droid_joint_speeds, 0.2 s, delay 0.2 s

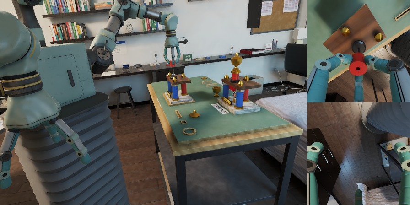R joints 96 38 -74 130 -119 127 139, 354 -146 233, 0 0 -100, 0 100 0, 142, tips 0 -82 147, 71 41 147, -71 41 147. L joints 31 136 -69 87 -71 82 -123, 87 709 269, 0 1 -100, 64 -77 0, 28, tips 0 21 146, 20 -11 146, -20 -12 146. Torso joints 385. Base. Camera 749 -233 463, -63 69 -37, 76 64 -10

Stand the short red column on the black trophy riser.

[0.00, 0.00, 0.00, 0.00, 0.00, 0.00, 0.00, 0.00, 0.000, 0.000, 0.000, 0.000, 0.000, 0.000, 0.000, 0.000, 0.000, 0.02, -0.02, -0.03, 0.04, -0.01, -0.06, 0.06, 0.91, 0.000, 0.000, 0.000, 0.000, 0.000, 0.000, 0.000, 0.000, 0.000, 0.000, 0.000, 0.000, 0.00]
